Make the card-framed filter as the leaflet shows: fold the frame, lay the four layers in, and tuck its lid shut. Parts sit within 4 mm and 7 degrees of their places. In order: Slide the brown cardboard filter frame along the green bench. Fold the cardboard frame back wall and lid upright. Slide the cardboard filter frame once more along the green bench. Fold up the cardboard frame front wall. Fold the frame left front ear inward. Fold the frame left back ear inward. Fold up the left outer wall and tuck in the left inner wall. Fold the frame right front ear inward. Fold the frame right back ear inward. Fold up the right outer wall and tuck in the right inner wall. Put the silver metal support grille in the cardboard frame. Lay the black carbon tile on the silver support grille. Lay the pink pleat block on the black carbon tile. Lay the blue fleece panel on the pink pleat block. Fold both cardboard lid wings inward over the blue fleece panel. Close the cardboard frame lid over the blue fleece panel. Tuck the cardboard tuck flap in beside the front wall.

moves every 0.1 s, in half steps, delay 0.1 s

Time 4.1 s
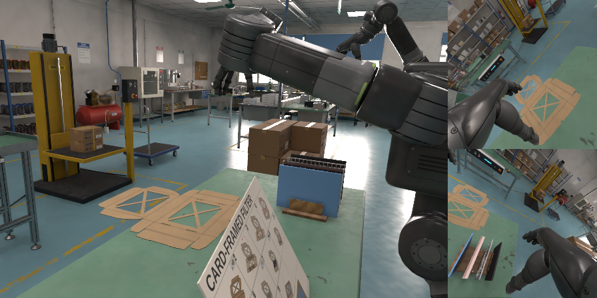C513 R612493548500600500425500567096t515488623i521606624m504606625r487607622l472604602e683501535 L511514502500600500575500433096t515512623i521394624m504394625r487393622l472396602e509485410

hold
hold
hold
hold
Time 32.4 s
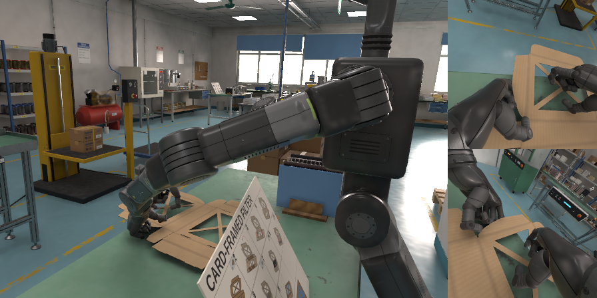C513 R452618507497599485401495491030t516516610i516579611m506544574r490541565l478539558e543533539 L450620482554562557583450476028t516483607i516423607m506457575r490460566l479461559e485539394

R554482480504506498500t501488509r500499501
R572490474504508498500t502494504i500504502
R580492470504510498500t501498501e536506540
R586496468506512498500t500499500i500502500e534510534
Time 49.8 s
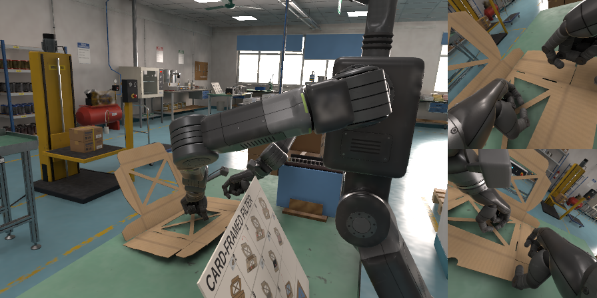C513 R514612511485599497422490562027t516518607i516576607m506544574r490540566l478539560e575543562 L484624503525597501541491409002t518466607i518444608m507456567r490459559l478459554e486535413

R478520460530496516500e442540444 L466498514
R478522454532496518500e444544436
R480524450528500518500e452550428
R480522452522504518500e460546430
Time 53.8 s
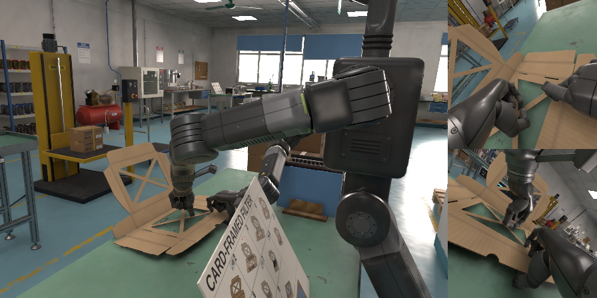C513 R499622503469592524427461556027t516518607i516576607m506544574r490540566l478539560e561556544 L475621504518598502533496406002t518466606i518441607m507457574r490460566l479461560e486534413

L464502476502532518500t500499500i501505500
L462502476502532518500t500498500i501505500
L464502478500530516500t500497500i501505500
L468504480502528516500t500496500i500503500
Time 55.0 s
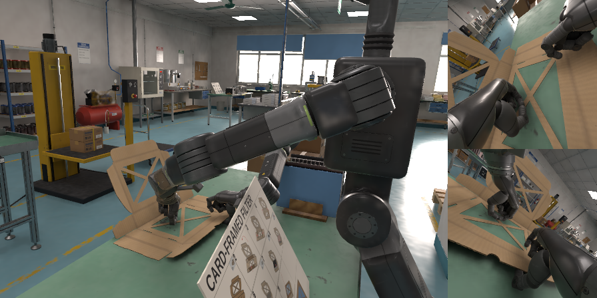C513 R499623503469592524427461556028t516517608i516576607m506544574r490540566l478539560e561556544 L462627498501600501502501400000t518461605i520450606m507456572r491460564l479461558e489544410

Lm500500497r500500497l501499497
Rt500501498 Lm500500497
Rt500501498 Lt500495499m500500497r499500497l500500498
Lm500500497r499500497l500500498
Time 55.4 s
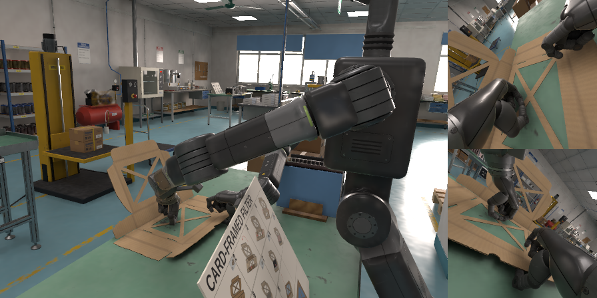C513 R499623503468592524427460556028t516517607i516576607m506544574r490540566l478539560e561556544 L462627498501600501502501400000t518461605i520450606m507456568r490460561l479460555e490545411

Rt500501498 Lm500500497l500500498
Lm500500497r500499497l500499498
R498494502496500496500e494488506 Lm500500497l500499498
R490488506490500486500 Lm500499498
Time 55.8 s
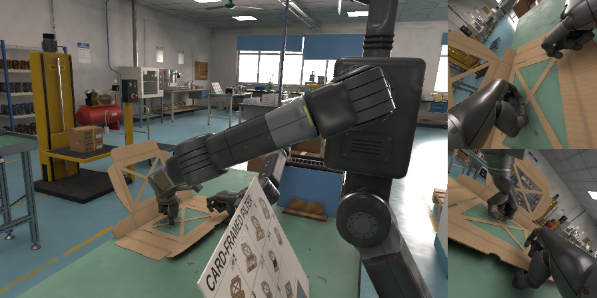C513 R499623503469592524427460556027t516518607i516576607m506544574r490540566l478539560e561556544 L462627498501600501502501400000t518461605i520450606m507456565r490459558l479460552e490545411

R482480512484500478500 Lr500499499l500499499
R476474516482500476500t500500498 Lm500499499
R472474518480500478500 Lr500499499
R468478518478498482500 Lr500499499
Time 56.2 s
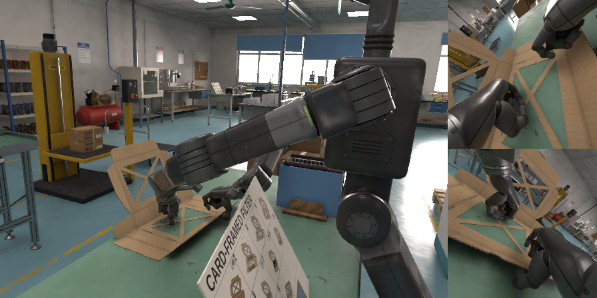C513 R496619505482598513422478559027t516518606i516576607m506544574r490540566l478539560e560550548 L462627498500600501502501400000t518461605i520450606m507455563r490458556l478459551e490545411

R466484520476500486500
R466494522472504490500e506476522
R466502524470510492500
R468510526470514494500
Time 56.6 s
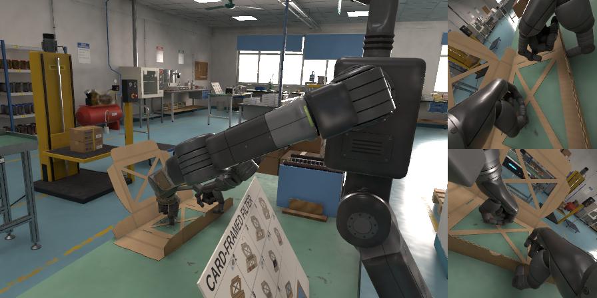C513 R491618508489599499422492562027t516518606i516576607m506544574r490540566l478539560e561546551 L462627498500600501502501400000t518461605i520450606m507455562r490458556l478459551e490545411

R468516526472516492500t501499499
R472524524476516490500
R478522518482512488500
R496510504494502490500
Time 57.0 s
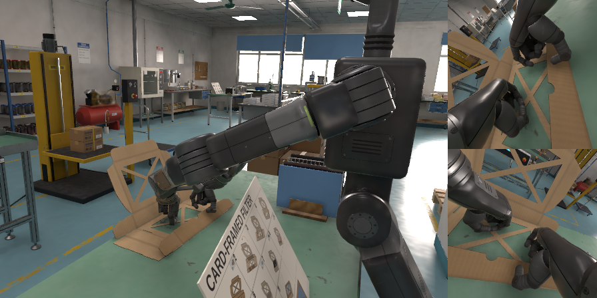C513 R485621511494598482428508569028t516517606i516576607m506544574r490540566l478539560e562546552 L462627498500600501502501400000t518461605i520450606m507455562r490458556l478459551e490545411

R508496496504494492500
R516488490510490494500
R516484490508490494500
R512490494506494496500
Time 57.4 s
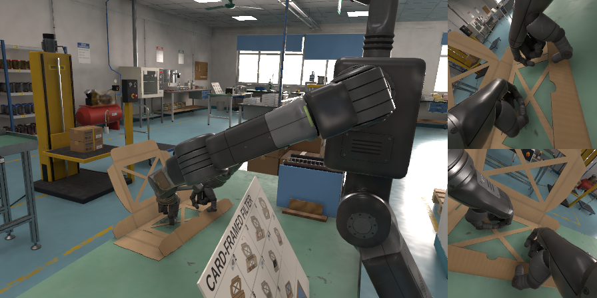C513 R487619509500599484426511566027t517518606i516576607m506544574r490540566l478539560e561544553 L462627498501600501502501400000t518461605i520450606m507455562r490458556l478459551e490545411

hold
hold
hold
R514488486498490496500t499499499e500486508 L504480494t500494498i500505499m500500501e486476490
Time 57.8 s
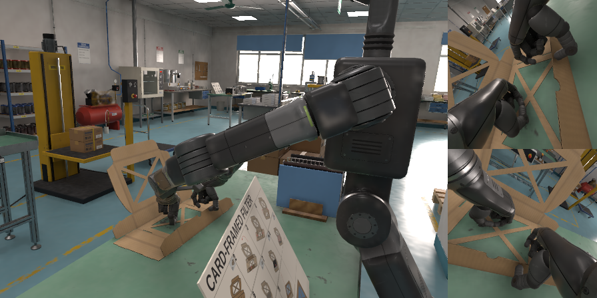C513 R488619509501599485425510565027t517518606i516576607m506544574r490540566l478539560e561544553 L462627498501600501502501400000t518461605i520450606m507455562r490458556l478459551e490545411

R528474472496480494500e504478516 L502442494498500500500t501487493i502511494m500500502r500500501l500500501e474450478
R536464462494474492500e506474518 L500404500502500500500t503481488i504517488e466430472
R538466462494476492500t500499500 L502398500t503479486i504517486m499500500
R528478474496484494500 L504430498m500500499r499499499l501500500
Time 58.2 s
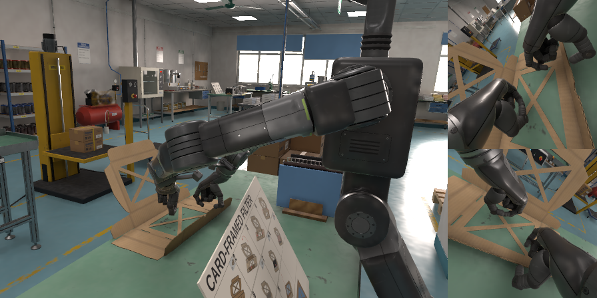C513 R493614504507598483418515555027t516518606i516576607m506544574r490540566l478539560e561541555 L462615498501600501502501400000t518460606i519450607m507455564r490458557l478459552e485537407

L502468498
L502494500l500500499
R500498500 Li504518486
Lt502483489i503515489m500499498r500499498l500499498
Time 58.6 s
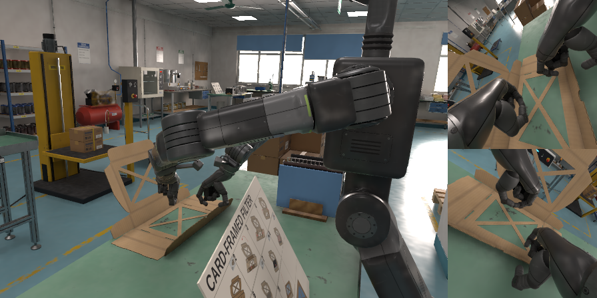C513 R496613502510598482416518551028t516517606i516576607m506544574r490540566l478539560e562539556 L462609498501600501502501400000t518460606i520450607m507455563r490457556l478458551e483531405

Lt502488492i503510493m500499497r500499498
Lt501493495i501505496r500499498l500499498
Rt500500501i500501502 Lt501498498i501501499m500499498r500499498l500499498
Rt501496508i500507510m499501511 Lt500500499i500499500m500500501r500500501l500500501
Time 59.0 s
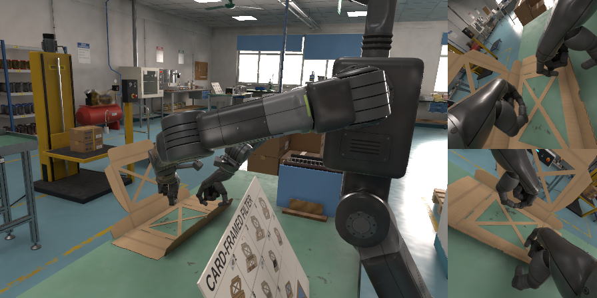C513 R496612502510598482416518551028t516517607i516577608m506544574r490540566l478539560e562539556 L462609498501600501502501400000t518460606i519450607m507454560r490456554l477457549e483532405

Rt502487515i501518516m499514534 Lt500500499m500501504r500501503l501502503
Rt498477515i505524513m499537546 Li500500499m500502506r500502504l501502504
Rt498477508i507519506m501557536 Lr500502504l501502504
Rt499485502i504507502m501547516 Lm500501503r500501503
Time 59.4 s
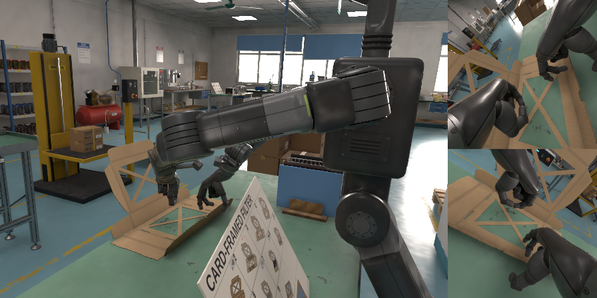C513 R496613502510598482416518551081t516495624i520603624m505579623r490540566l478539560e562539556 L462609498501600501502501400000t517461606i520448607m507456565r490458558l478459553e483532405

Rt500494500i503503500m501525502 Lm500500502
Rt500497499m501510499 Li500501500r500500501l501500501
Lt500498500
Lt500499500i500500502m500500501
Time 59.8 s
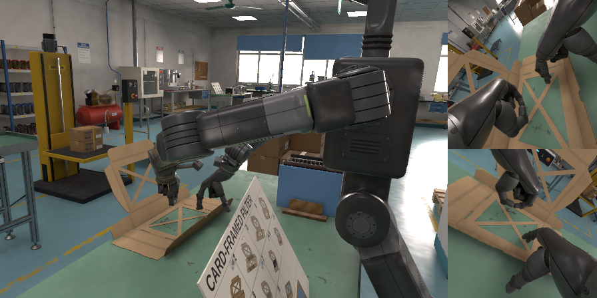C513 R496613502510598482416518551096t516488623i523605624m506606625r490540566l478539560e562539556 L462609498501600501502501400000t517461606i520448607m507456567r490458560l479460554e483532405

Lt501506508i498489512m499502512r500500501
Lt497526518i498469519m498491537r500500502l500500501
Lt499543517i502453513m499464552l500500502
Lt497542508i505461504m500440542r500500502
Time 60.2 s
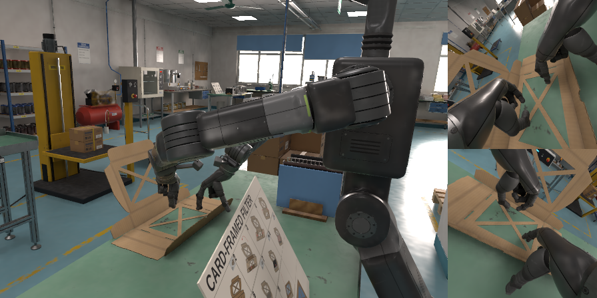C513 R496613502510598482416518551096t515487623i523605624m507606625r490540566l478539560e562539556 L462609498501600501502501400038t516485623i518417627m505447606r490458562l479460556e483532405

Lt500527500i506480499m501448520r500500502l500500502
Lt499512498m501475504r500500502
Lt500504499i501498499m501490499r500500502l500500502
hold
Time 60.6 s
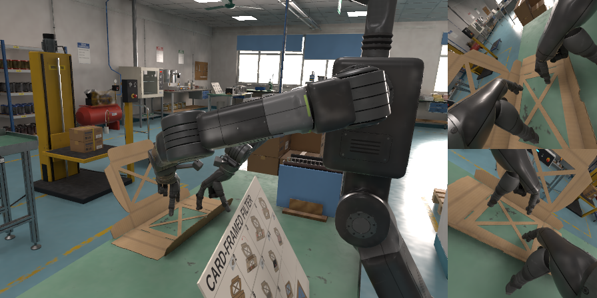C513 R496613502510598482416518551096t515487623i523605624m507606625r490540566l478539560e562539556 L462609498501600501502501400096t515512623i523398625m506398626r490458564l478460557e483532405

Rt500507502i500497501m500496500 L502498498502498500500r500501501
R500500500t500512502i500491501m500491500 L500496490506496500500r500501501l500501501
R500502500t500515501i500488500m500487500 L498496480510492500500
R500504500i501490499m500487500 L496494474510490502500r500501501l501501501
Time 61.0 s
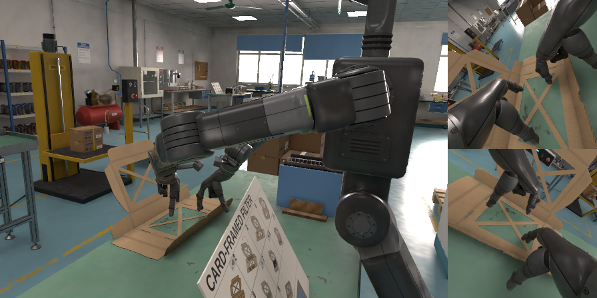C513 R495613502510598482416518551084t515497624i523595626m507597625r490540566l478539560e562539556 L462609496501600504504504400096t515512623i523399626m506394625r490459565l478461559e483532402

R500504498500498500500i501490499m500487500 L496494474512490500500
R500504500i500488500m500488500 L496494476512490500500
R500504500t499501498i500486500m500488500 L498496474512488498500
R500504500t499507499i500487500m500488500 L498496474510488498500
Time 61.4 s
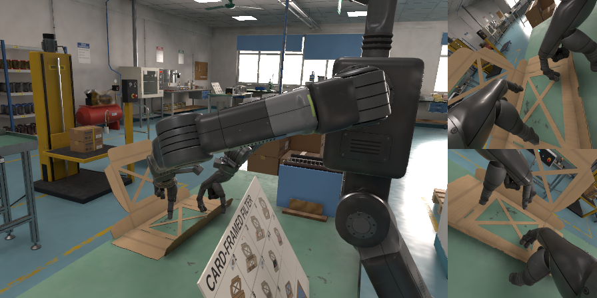C513 R495614502510598482415518550062t515505624i524581625m507581625r490540566l478539560e562540556 L461608492500599512512512401096t515512623i523399626m506394625r490460566l479461560e483532394

R500504500t500512500i500488500m500488500 L498496472508488498500
R500504500t500513500i500489500m500488500 L498496474508488498500
R500504500t500512500i500496500m500495500 L498494474508486498500e498486472
R500504500t500510500i500496500m500496500 L498494474506486498500
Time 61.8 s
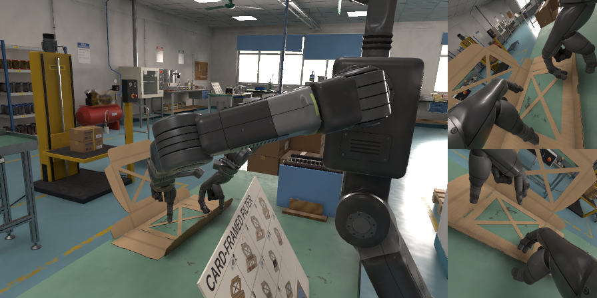C513 R495615502510598482415518550034t515519624i524568625m507568625r490540566l478539560e562540556 L460608487500598518520517404096t515512623i523399626m506394625r490460566l479461560e483531388

R500504502i500500501m499500500 L498494474504486496500
R500504502t501507499i499494499m500494499r500500499l501500499 L500496474502484496500
R500504502500498500500t500501500i500498500m500499500r499500500l501500500 L500494472502482496500e502496474
R500504500t500501500i500498500 L500494474500482494500e504500474
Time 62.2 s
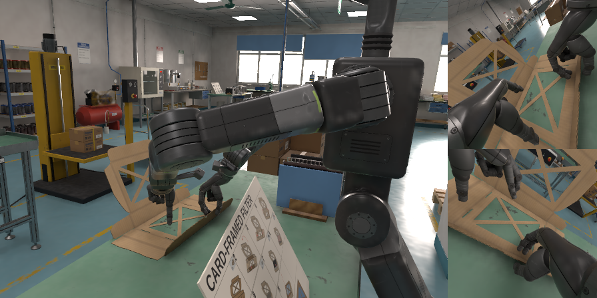C513 R494616503510598482415518550022t516527624i523564625m506564625r490540566l479539559e562541555 L459607482501598520531519407096t515512623i523399626m506394625r490460566l479461560e483528383

R500504500t501513497i499494498m500495498r500501498l500500499 L500494474498480494500e508510470
R500504500t500501500i500501500m500501500r501500500l499500500 L500496474496480494500
R500504502t500502500i500500499m500499500l500500499 L500496472496478496500
R500504502t499495502i501504502m500503502r500500501l500500501 L500494472494478496500
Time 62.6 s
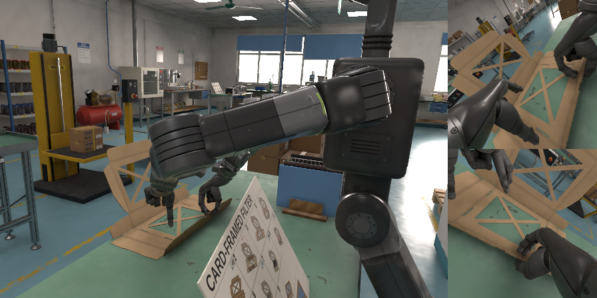C513 R494617503510598482415518549016t516532623i523562624m506563624r490540565l478539559e562541555 L459607477502598519542516411096t515512623i523399626m506394625r490460566l479461560e484530378

R500504502i500502501 L500494474492476496500
R500504500 L498494474490474496500
R500504500502498502500 L500494474488474496500
R500504500 L500492474486472496500
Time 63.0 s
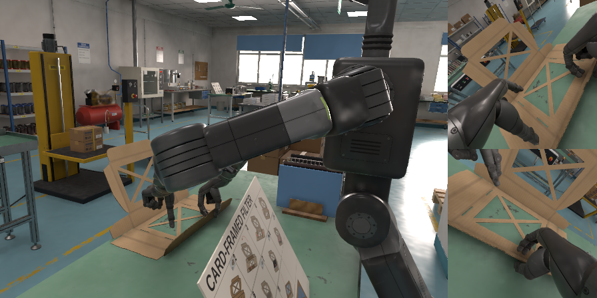C513 R494619503510598482415518549022t515528625i523565626m506565626r490540566l478539560e562542555 L458606472502599514557510418096t515512623i523399626m506394625r490460566l479461560e486534373

R500504502 L500494472486472496500
R500502502 L500494472486470496500
R500502502 L502494472484470496500
R500504500 L502492474482470496500
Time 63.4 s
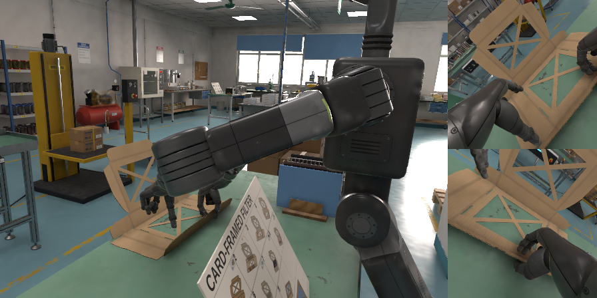C513 R493620503510598483414517549022t515528625i523565626m506565626r490540566l478539560e562542554 L458605466503600505572501430096t515512623i523399626m507394625r490460566l479461560e487534372

R500504500t500504500i500497500m500496500 L502494474480470498500
Rt500506500i500494500m500494500 L502494474480470498500
R502500502t500506500m500494500 L502494472480468498500e492492520
R502506500t500506500i500494500m500494500 L504494474480468498500e492492522
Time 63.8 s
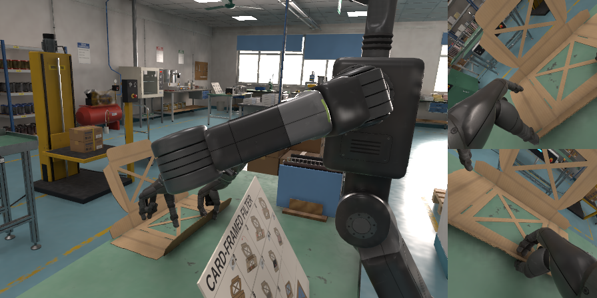C513 R493621503510598483414517549012t515533625i523560626m506560626r490540566l478539560e562543554 L458604460506600492586491450096t515512623i523399626m507394625r490460566l479461560e486534374

R502514500t500505500i500494500m500494500 L504494474480468500500e492494524
R502520500t500500499i500494500m500499500 L504494484486480500500
R506526498i500494499 L502496492
R510526496t501509497i500498499m500499499l501500499
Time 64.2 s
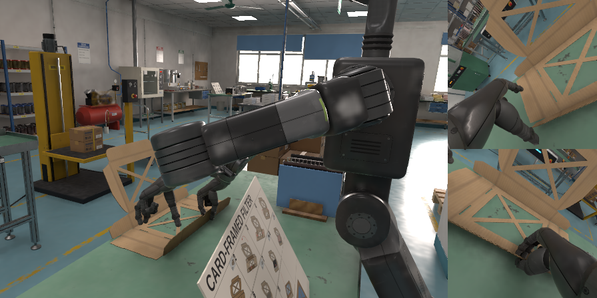C513 R492621504508598483414516549003t515535624i523553625m506553624r490540566l478539560e562543554 L459604456508598484592487464096t515512623i523399626m507394625r490460566l479461560e485533377

Rt502524491i498492496m499492496r500500497l501500497 L500500500500500500500
Rt504536483i497487493m499487493
Rt505536481i497486493m499486493r500500497l501500497
Rr500500497l501500497
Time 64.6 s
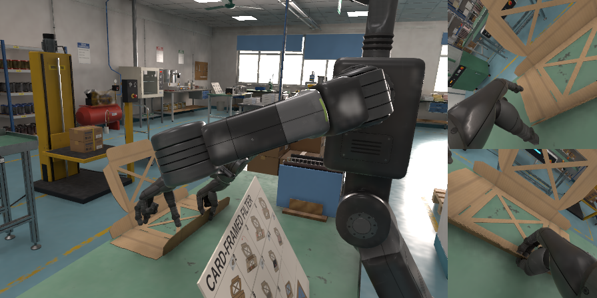C513 R491622504508598483414515549000t514539623i524549623m505551622r490540563l479539557e562544553 L458604456508598484592486464096t515512623i523399626m507394625r490460566l479461560e485533378

Rm500487493
R514520496498500496500r500500497l500500498
Rl500500498
hold
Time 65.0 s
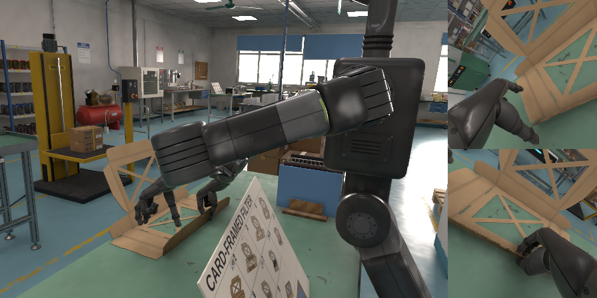C513 R491622504508598483414516548000t515539623i524549623m505551622r490541561l479539554e562544553 L458604456508598484592486464096t515512623i523399626m507394625r490460566l479461560e485533378

Rr500500497l500501498 L500522500
L496566502500498500500
L486584508502498502500
Rr500501497l500501499 L470562518506498506500
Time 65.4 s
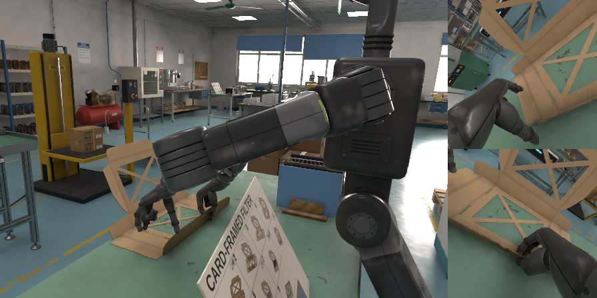C513 R491622504508598483414516548000t515539623i524549623m505551622r490541558l479540552e562544554 L457614456508598484592486464096t515512623i523399626m507394625r490460566l479461560e486538380

L460526530510498508500e502514526
L458506544512500504500e498504534
L466500554514500498500e496504540
L480498562516498496500e498506542
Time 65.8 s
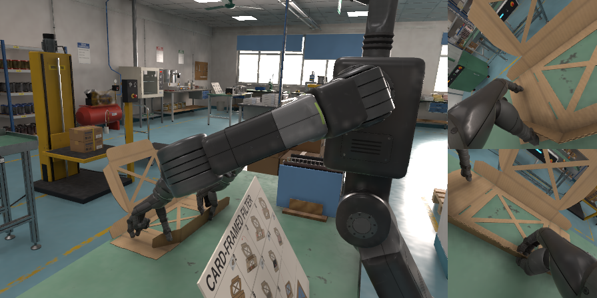C513 R491622504508598483414516548000t515539623i524549623m505551622r490543556l479541551e562544553 L449617464507599491593491464096t515513623i523399626m507394625r490460566l479461560e486540387

L498498564518498494500e502512538
L514496564520498494500e504512530
L530498556520498492500e508518518
L540498550520498494500t501499500e508520510
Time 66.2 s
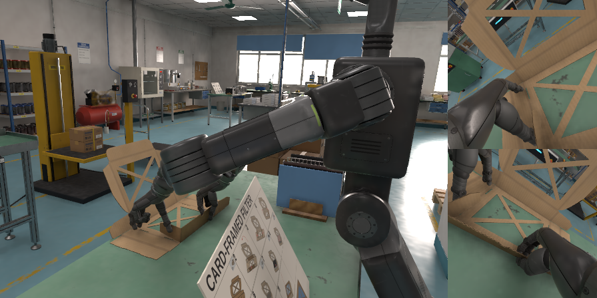C513 R491622504508598483414516548000t515539623i524549623m505551622r490542556l479541551e562544553 L451617477511599504593491464096t515513623i523399626m507394625r490460566l479461560e487543393

L542498540520498494500e508520502
L542500532518498494500e508516496
L532498520514498494500
L518498510
